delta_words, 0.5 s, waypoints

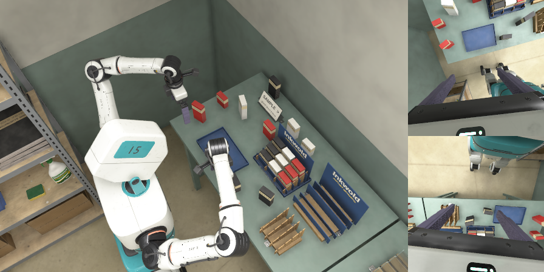R -44 1361 647, 0 100 0, -41 0 91, 128. L -203 1304 959, 0 100 0, 41 0 -91, 128. Base. Camera 1716, -7 84 53, 100 8 0

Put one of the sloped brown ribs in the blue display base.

R right 43 down 42 near 9 ccw 1 close 40 L up 1 tipaway 0
